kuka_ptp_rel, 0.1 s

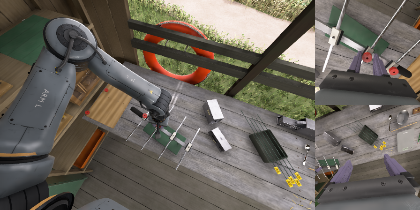R joints 137 12 131 63 68 62 26, 538 -525 488, 1 1 -100, -10 -99 -1, 94. L joints 105 16 -132 110 -50 1 -171, 406 101 123, 0 0 -100, -16 99 0, 34. Torso joints 585. Base. Camera 217 25 797, 40 18 -90, 40 -91 0

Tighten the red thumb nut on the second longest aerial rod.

R: PTP_REL {A1 0.00, A2 0.05, A3 0.05, A4 -0.09, A5 -0.01, A6 0.06, A7 0.03}
L: PTP_REL {A1 -1.15, A2 0.73, A3 1.69, A4 -0.52, A5 -1.85, A6 -0.05, A7 10.60}
L: GRIP(36.6)
